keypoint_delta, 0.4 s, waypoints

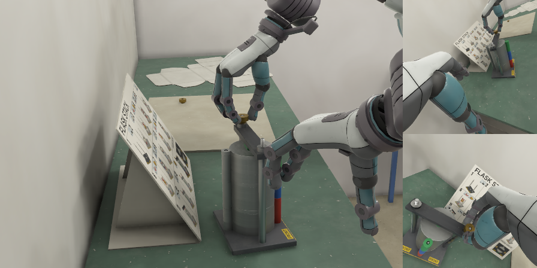R 74 375 1085, 1 100 0, -98 1 -19, 16, tips 22 40 153, 34 77 154, 9 77 155. L 154 358 669, -4 97 22, 69 19 -70, 119, tips 22 14 152, 30 -130 154, 6 -130 154. Base. Camera 620, -1 36 93, 100 4 0

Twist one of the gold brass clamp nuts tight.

R500500497480500482517499521t500515496i498491497m499491496 L500500500501501499500501498 B500500500
